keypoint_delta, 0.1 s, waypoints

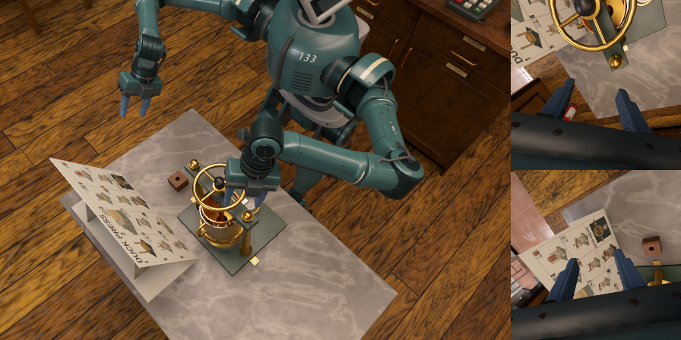R -323 909 722, -36 87 -34, 75 49 45, 50. L 2 800 387, -20 97 -16, 98 21 5, 60. Base. Camera 1178, 3 86 51, 100 -4 0

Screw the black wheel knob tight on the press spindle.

R500499499501502501501501501 L566518453470500491506468417 B500500500
